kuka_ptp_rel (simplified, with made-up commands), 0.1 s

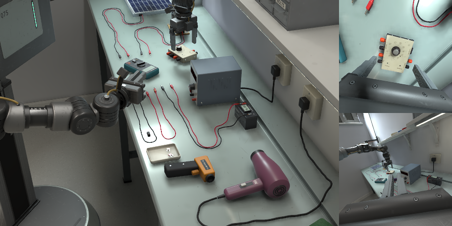R joints 80 37 -97 90 7 38 -100, 590 -33 274, 0 100 0, 100 0 0, 10. L joints 102 68 -120 79 -73 8 71, 464 607 65, 0 0 -100, 51 86 0, 100. Torso joints 769. Camera 1246 -1245 1051, -35 76 -55, 91 41 -2

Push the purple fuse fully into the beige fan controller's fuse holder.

R: PTP_REL {A1 -0.01, A2 -0.05, A3 0.01, A4 -0.09, A5 0.00, A6 0.04, A7 0.02}
R: GRIP(0.5)
L: PTP_REL {A1 -0.88, A2 -0.24, A3 -0.02, A4 -0.43, A5 0.81, A6 0.02, A7 -0.05}
L: GRIP(91.5)
